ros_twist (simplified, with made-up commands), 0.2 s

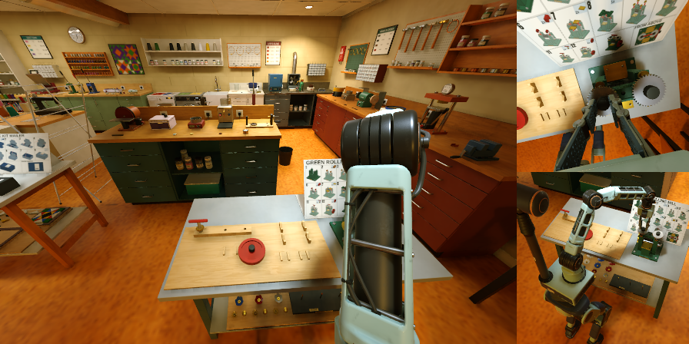R 548 -209 216, 1 1 -100, 18 -98 0, 27. Base. Camera 10 143 676, 84 8 -54, 9 -100 0

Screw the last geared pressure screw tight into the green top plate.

twist: {linear: {x: -0.003, y: -0.001, z: 0.000}, angular: {x: 0.00, y: 0.00, z: -2.04}}
gripper: {position: 0.021}
cmd_vel: {linear: {x: 0.000, y: 0.000}, angular: {z: 0.00}}
